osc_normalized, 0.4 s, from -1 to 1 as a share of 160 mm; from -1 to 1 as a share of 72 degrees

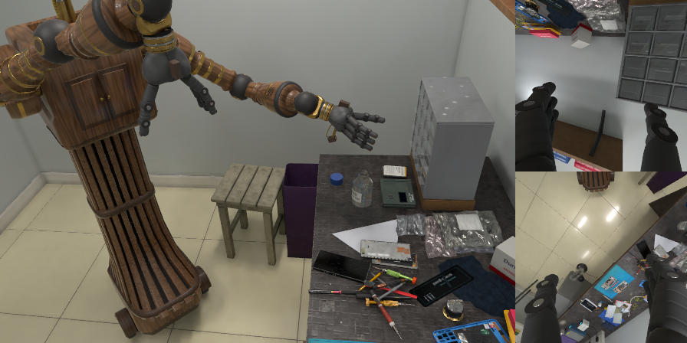R 667 16 604, 0 0 -100, 0 100 0, 126, tips 0 -75 145, 23 74 147, 0 74 147, -23 74 147. L 687 632 320, 85 46 -25, -49 87 -6, 126, tips 0 76 145, 23 -74 147, 0 -74 147, -23 -74 147. Camera 1425 -280 1014, -68 43 -59, 59 81 -9

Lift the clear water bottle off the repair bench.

[0.016, 0.003, -0.005, 0.000, 0.000, 0.001, -1.00, 0.000, 0.000, 0.000, 0.000, 0.000, 0.000, 0.000, 0.000, 0.000, 0.000, 0.000, 0.000, -0.090, -0.274, -0.590, -0.291, 0.210, 0.054, -1.00, 0.000, 0.000, 0.000, 0.000, 0.000, 0.000, 0.000, 0.000, 0.000, 0.000, 0.000, 0.000]
